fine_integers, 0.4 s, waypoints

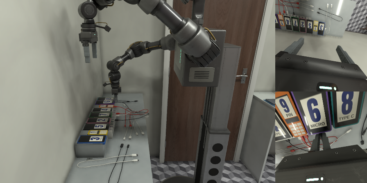R 551 -322 906, -1 -2 -100, 7 -100 2, 11. L 571 182 1340, 0 0 -100, 0 100 0, 110. Base. Camera 300 1087 1502, 5 -94 -34, -100 -6 0
55130,-32196,90560,31205,1140,-243,1084,57062,18241,133960,-2,-31401,-4,11000,0,0,0

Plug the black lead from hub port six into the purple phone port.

55460,-32073,90044,31247,1170,19,0,57138,18247,133925,-3,-31396,-4,11000,0,0,0
